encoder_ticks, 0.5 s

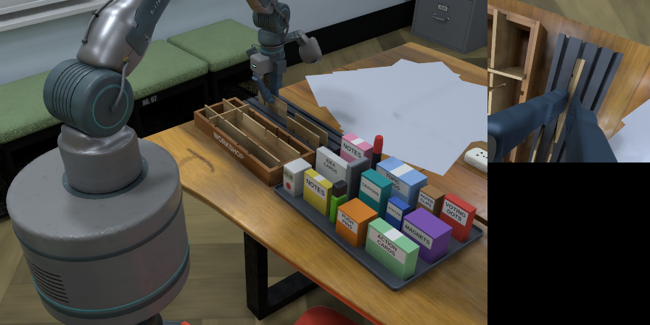R joints 2 48 94 -1 38 109, 627 -28 814, 0 -1 -100, 93 -35 1, 3. Torso joints 162. Base. Camera -513 -756 1556, 66 48 -58, 57 -82 -3
2075,2590,3112,2036,2484,3291,3,162,0,0,2048

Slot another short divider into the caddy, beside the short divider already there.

2069,2500,3170,2039,2513,3131,0,162,0,0,2048
